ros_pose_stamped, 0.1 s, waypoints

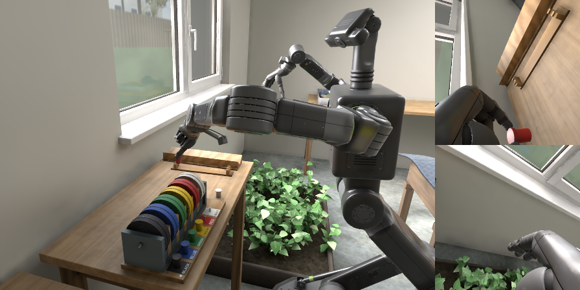R 331 -470 305, 0 0 -100, 91 -42 -1, 96, tips 15 -12 123, 21 106 124, 4 106 125, -13 107 122, -28 104 102. L 589 102 163, 56 8 -82, -14 99 0, 8, tips 15 -31 124, 15 -64 125, 7 -45 63, -10 -42 56, -22 -41 51. Base. Camera 191 988 534, 26 -91 -33, -96 -28 1
right_pose: {position: {x: 0.3307, y: -0.4700, z: 0.3046}, orientation: {x: -0.842, y: -0.539, z: 0.002, w: 0.002}}
right_gripper: {position: 0.0960}
right_thumb: {thumb_x: 0.0149, thumb_y: -0.0120, thumb_z: 0.1231}
right_index: {index_x: 0.0211, index_y: 0.1056, index_z: 0.1242}
right_middle: {middle_x: 0.0040, middle_y: 0.1063, middle_z: 0.1253}
right_ring: {ring_x: -0.0125, ring_y: 0.1067, ring_z: 0.1216}
right_little: {little_x: -0.0281, little_y: 0.1044, little_z: 0.1022}
left_pose: {position: {x: 0.5890, y: 0.1021, z: 0.1626}, orientation: {x: -0.066, y: 0.953, z: 0.021, w: 0.295}}
left_gripper: {position: 0.0079}
left_thumb: {thumb_x: 0.0149, thumb_y: -0.0315, thumb_z: 0.1245}
left_index: {index_x: 0.0150, index_y: -0.0640, index_z: 0.1253}
left_middle: {middle_x: 0.0069, middle_y: -0.0447, middle_z: 0.0625}
left_ring: {ring_x: -0.0097, ring_y: -0.0421, ring_z: 0.0562}
left_little: {little_x: -0.0219, little_y: -0.0413, little_z: 0.0508}
base: {forward: 0.0000, left: 0.0000, turn_left: 0.000}

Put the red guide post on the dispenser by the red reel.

right_pose: {position: {x: 0.3305, y: -0.4702, z: 0.3044}, orientation: {x: -0.842, y: -0.539, z: 0.002, w: 0.002}}
left_pose: {position: {x: 0.4823, y: 0.2166, z: 0.2026}, orientation: {x: -0.053, y: 0.954, z: 0.017, w: 0.293}}
left_gripper: {position: 0.0000}
left_thumb: {thumb_x: 0.0162, thumb_y: -0.0471, thumb_z: 0.1198}
left_index: {index_x: 0.0174, index_y: -0.0491, index_z: 0.1212}
left_middle: {middle_x: 0.0069, middle_y: -0.0449, middle_z: 0.0632}
left_ring: {ring_x: -0.0098, ring_y: -0.0419, ring_z: 0.0564}
left_little: {little_x: -0.0216, little_y: -0.0413, little_z: 0.0508}
base: {forward: 0.0000, left: -0.0001, turn_left: -0.001}
